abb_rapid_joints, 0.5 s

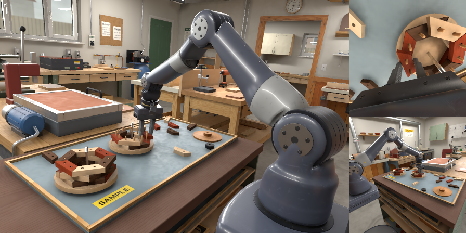R joints 12 60 58 0 54 7, 663 -125 945, 14 -3 -99, 31 95 1, 34. Torso joints 585. Base. Camera -11 536 1286, 60 -75 -27, -77 -64 7
MoveAbsJ [11.7,59.9,57.7,-0.2,54.4,6.6], vmax, fine, tool0;
g_MoveTo 33.9;
Set_torso [585.0];
Set_base [0.0,0.0,0.0];

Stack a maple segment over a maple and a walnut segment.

MoveAbsJ [12.6,55.1,60.4,0.0,57.5,3.2], vmax, fine, tool0;
g_MoveTo 49.9;
